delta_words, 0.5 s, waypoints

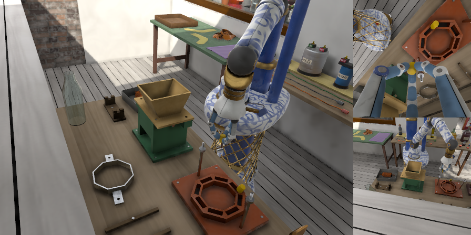R 175 480 638, -2 100 4, -71 1 -70, 12, tips 0 -15 145, 12 7 146, -12 7 146. Camera 663, 4 55 84, 100 -6 0

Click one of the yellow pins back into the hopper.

R left 70 up 48 away 84 tipaway 7 ccw 10 tipleft 2 open 9t500524485i467482472m531481473
